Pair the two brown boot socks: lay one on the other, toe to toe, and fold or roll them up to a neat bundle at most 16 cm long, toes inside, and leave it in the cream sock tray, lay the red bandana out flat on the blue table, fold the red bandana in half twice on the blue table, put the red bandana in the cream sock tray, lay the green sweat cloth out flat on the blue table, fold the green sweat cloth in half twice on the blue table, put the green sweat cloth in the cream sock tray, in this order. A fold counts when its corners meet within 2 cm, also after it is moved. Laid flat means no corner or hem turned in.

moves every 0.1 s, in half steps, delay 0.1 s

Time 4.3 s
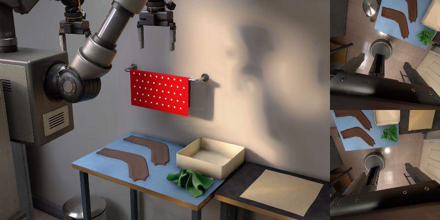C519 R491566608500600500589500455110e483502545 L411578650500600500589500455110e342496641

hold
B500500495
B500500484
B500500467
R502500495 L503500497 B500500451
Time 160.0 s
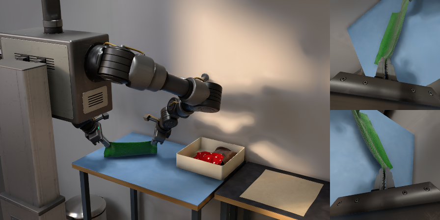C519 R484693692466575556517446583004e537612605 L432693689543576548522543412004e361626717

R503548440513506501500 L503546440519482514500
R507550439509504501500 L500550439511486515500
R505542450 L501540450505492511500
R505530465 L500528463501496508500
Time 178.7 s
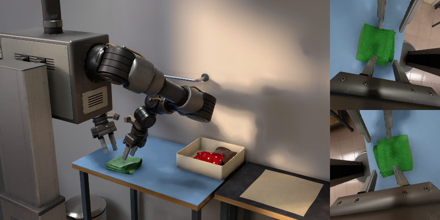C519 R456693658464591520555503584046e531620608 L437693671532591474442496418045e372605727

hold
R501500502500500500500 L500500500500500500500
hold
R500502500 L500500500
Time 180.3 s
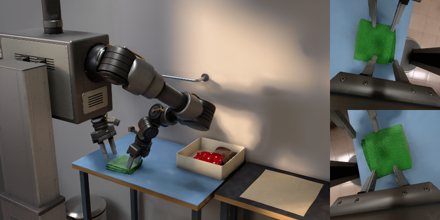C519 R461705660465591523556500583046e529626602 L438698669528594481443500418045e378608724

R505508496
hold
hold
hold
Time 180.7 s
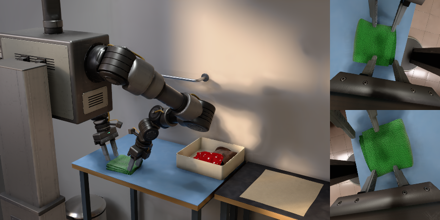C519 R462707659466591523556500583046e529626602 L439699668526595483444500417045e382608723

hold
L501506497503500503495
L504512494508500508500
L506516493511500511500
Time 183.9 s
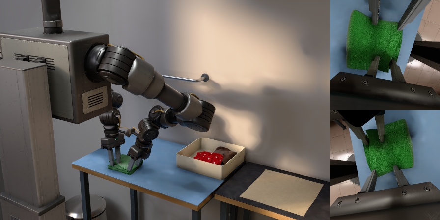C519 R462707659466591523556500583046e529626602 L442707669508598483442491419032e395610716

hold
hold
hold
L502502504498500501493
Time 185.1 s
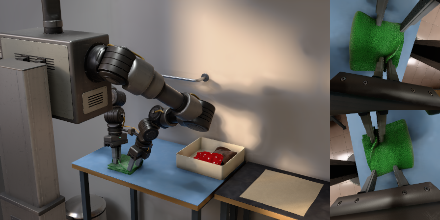C519 R462707659466591523556500583046e529626602 L443707671503597477442483421007e397609716

L500502500500500500497
hold
hold
L497496499505498496500
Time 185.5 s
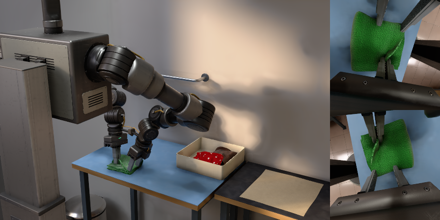C519 R462707659466591523556500583046e529626602 L443707671503597477442483420003e397609716

L497492497512498493497
L497488497517496489500e498492505
R500500500 L498486496520496485500e500492504
L498488496522496484504
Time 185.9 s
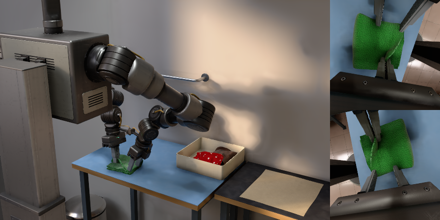C519 R462707659466591523556500583046e529626602 L443705671509599486443494418003e396608716

L498492494523496484500
L495496493523496484500
L495500493522496484500
L494502492521496487500
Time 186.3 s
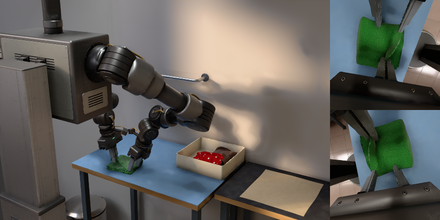C519 R462707659466591523556500583046e529626602 L442704670521598503446514417003e397609716

L494502492521496487500
L496502491521496487500
L494504492521496487500
L495504493519496488500
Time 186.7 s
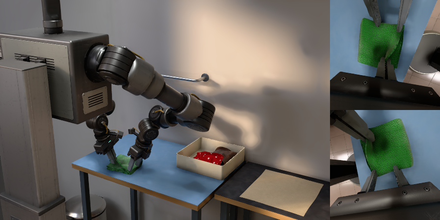C519 R462707659466591523556500583046e529626602 L441704668529594517450530419003e400613712

L496502495515498489500
L498500496
hold
hold
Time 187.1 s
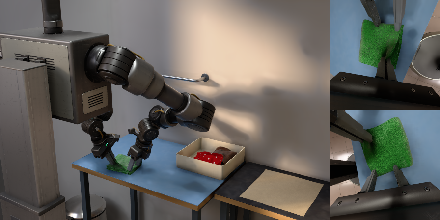C519 R462707659466591523556500583046e529626602 L441704667535590525453540421003e403617707

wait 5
L500500500502500499527
hold
hold
hold
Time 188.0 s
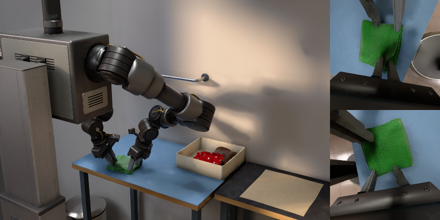C519 R462707659466591523556500583046e529626602 L441704667535590526453540422020e403617706

L497496499
R500502500 L494482496e515486500
L491468495497500499500e523472497
R500498500 L483456496496500500500e521466504
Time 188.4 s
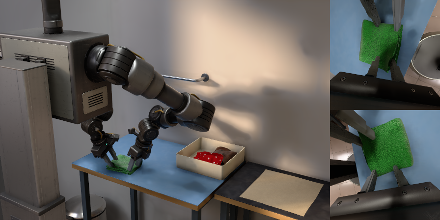C519 R462707659466591523556500583046e529626602 L440703666535590526453541422030e404616706

R498492501 L470456502491502499500e491468525
R496474502 L452466516482504499500e410480575
R495460504 L436478533471506499500e317488607
R486456508497504497500 L427484544465508495500e262490600
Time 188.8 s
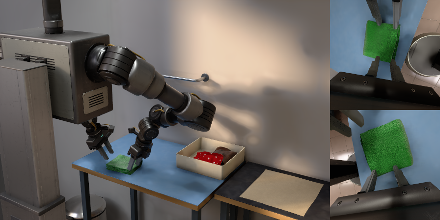C519 R462705659466591523556500583046e529625603 L434695667536592519452535419030e400610713

R473460509495508493500 L428484545464510491500
R453472513492516490500 L435488540464510491500
R434488514486524486500 L441494536466510492500
R427498518484528483500e409494614 L449500532472508495500
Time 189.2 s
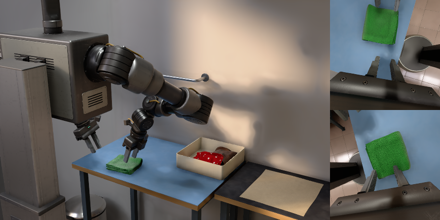C519 R456697661471593522562500579046e527622611 L419692676539592493448516416030e354607728

R428502519483528481500e402476617 L452504531476508495500
R440502517486522486500e415466598 L463504524481506497500
R457502511489516489500e435466573 L473504518486502497500
R480502504495510493500e463476541 L488500507493502499500
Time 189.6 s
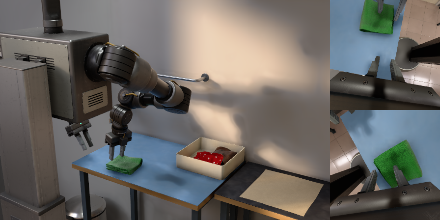C519 R442697665486598515575501566046e509619633 L409692682541588475444503417030e333602727

hold
L502500499500500500500
hold
R498500501500500500512
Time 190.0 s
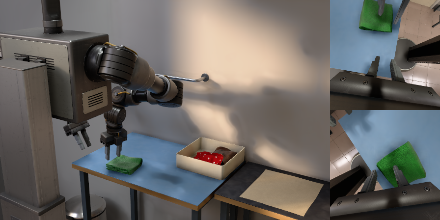C519 R440697665489598514578500563046e504616638 L408692683541587472443501418030e330602727

R496506500501502497500
R493512499504504494500e481498512
R489520500509504490500e468494522
R487526501511506485500e455500523
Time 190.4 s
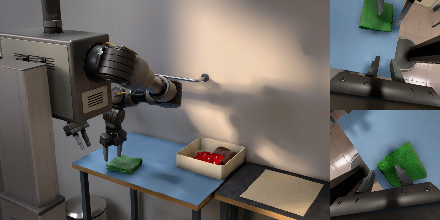C519 R439698665491599515579498562058e502616639 L408693683542587472443500418030e330602727

R487532499511508485500e452516514
R487536499510506487500e458524504
R493536499508504492500e472524496
R497532499
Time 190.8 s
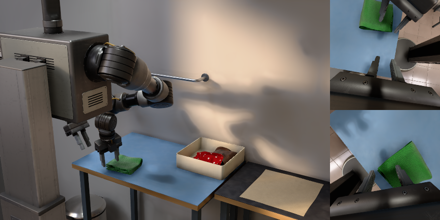C519 R436705666502597522581485557058e493618642 L407693683542587472443501418030e330602727

R502522499
R502510499
hold
hold
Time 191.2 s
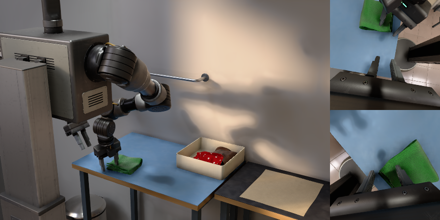C519 R436709666504597524581483556058e491621641 L408692683542587472443501418030e330602727

R502504499499500498497
R503504501
R505504502501500497500
R505504502501500497497
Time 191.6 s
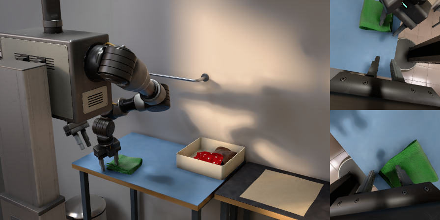C519 R436709666505597524581482556055e491621642 L408692683542587472443501418030e330602727

R506504504501502497500
R506504504502502499497
R506504504503502497500
R505504502503500497497
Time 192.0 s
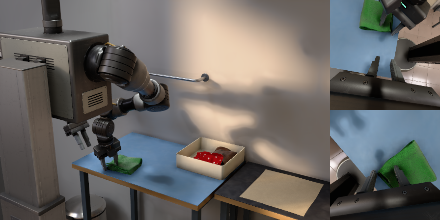C519 R436709666506597525581480556050e490621642 L408692683542587472443501418030e330602727

R508504503503500497500
R508504503503500497497
R509504505502502495500
R506504504502502495497
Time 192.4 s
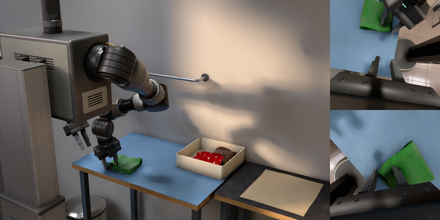C519 R437709666508596527580477555044e489621642 L408692683542587472443501418030e330602727

R509504505505502496500
R506504504505500496497
R509504505504500494500
R506504504503502497497
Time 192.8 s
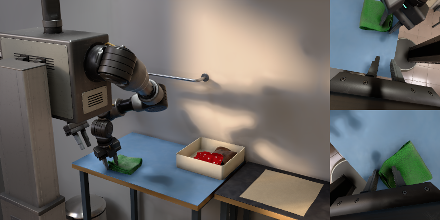C519 R438709667511595530580474554038e488621642 L408692683542587472443501418030e330602727

R509504505501502497500
R506504504500500500497
R507504506
R506502504500500500497
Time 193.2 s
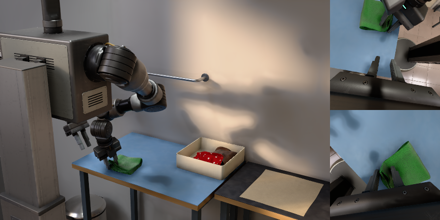C519 R438709667513594530580472553032e487621643 L408692683542587472443501418030e330602727

R509502505
R505500502500500500497
R505500502
R505500502500500500497
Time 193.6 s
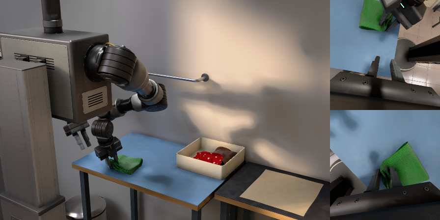C519 R439709668513594531580471553026e488621643 L408692683542587472443501418030e330602727

R505500502
R505502502500500500497
hold
R502502499500500500497
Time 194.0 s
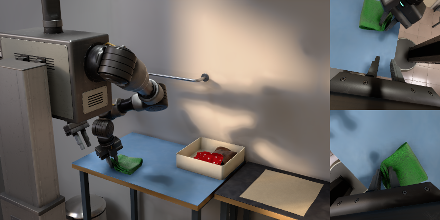C519 R440708669514594531580471553021e488620643 L408692683542587472443501418030e330602727

hold
R500502500498500501497
hold
R500502500498500501497
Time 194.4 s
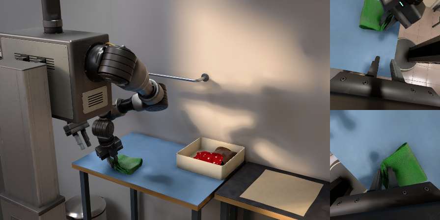C519 R440708669514594531579471553017e488620643 L408692683542587472443501418030e330602727

hold
hold
R499502498501500502494
hold
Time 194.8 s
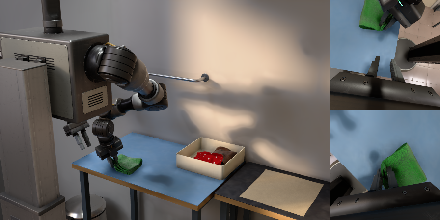C519 R440708669514594530579471553015e488620643 L408692683542587472443501418030e330602727

R501502497500500500496
hold
R499504498498500501500
hold
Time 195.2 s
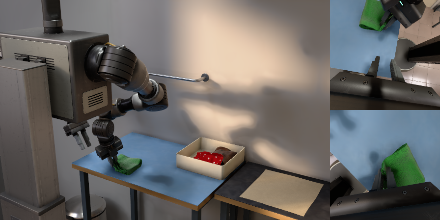C519 R440708669514594531579470553010e488620643 L408692683542587472443501418030e330602727

R499504498498500501497
R499502498498500501497
R499500498499500503497
R504486500500498504497
R513466501500498506497e529472507
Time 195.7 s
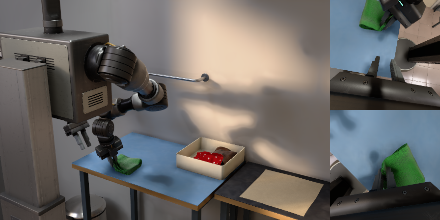C519 R440708669514594531580471553010e488620643 L408692683542587472443501418030e330602727

R523444503499498509497e542448513
R533428506500496511500e560438508
R544420506503496512500
R554418505505498513500
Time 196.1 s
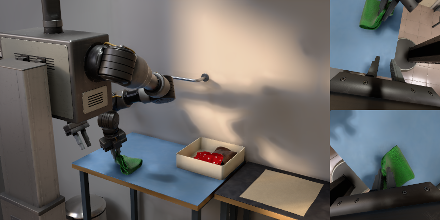C519 R445698670508595531580476554009e497611644 L408692683542587472443501418030e330602727

R567416509508500514500
R574420510510500513500
R579424508510500513500
R585428506510502513500
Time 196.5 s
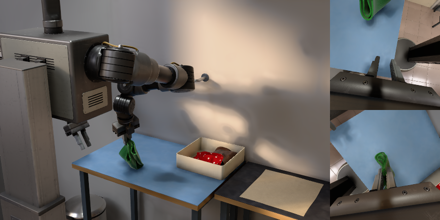C519 R458680671498593536582480554009e518600637 L408692683542587472443500418030e330602727

R590436503509506511500e591456412
R594446502509510507500e579456415
R600454499509514505500
R601462499507516506500
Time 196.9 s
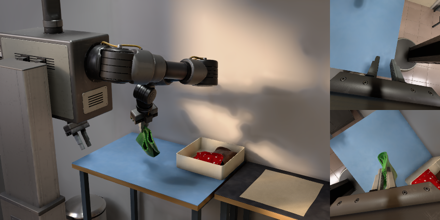C519 R477667672493590543585483549009e537590620 L408692683542587472443501418030e330602727

R605468497506520504500
R608474494507520501500
R610476493506522500497
R608480494504524500500
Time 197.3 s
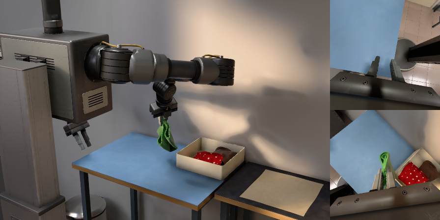C519 R499660672497588548591483537009e548585600 L408692683542587472443500418030e330602727

R608482494504524500500e522480432
R608482494506522500500
R609484496506522498500
R607490496504520498500
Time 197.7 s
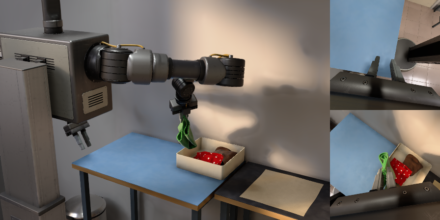C519 R521655670505586551596482521009e553582585 L408692683542587472443500418030e330602727

R605498502504516498500
R602504505504512498500
R597510509502510499500
R592514513e500502496
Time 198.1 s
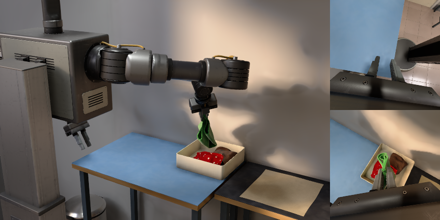C519 R543655670511585552598481510009e554582577 L408692683542587472443501418030e330602727

R590520514501504497500e500500504
R584522515 L500500500
R566530512500502496500
R541536509497500493500
